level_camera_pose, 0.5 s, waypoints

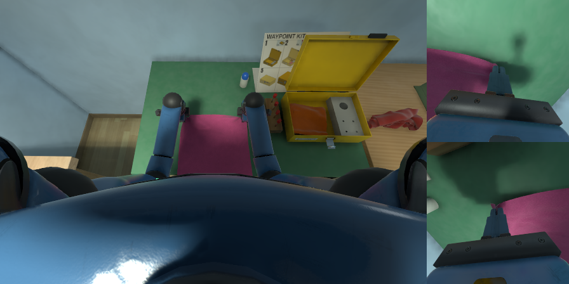R 159 774 440, 0 97 25, 0 25 -97, 2. L -158 775 440, 0 97 25, 0 -25 97, 2. Base. Head 0 69. Camera 834, 0 93 36, 100 0 0
R540694360500597525500525403002 L460694360500597525500475597002 B500500500 E500500

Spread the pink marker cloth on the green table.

R540698375500597525500525403001 L461698376500596527500473596000
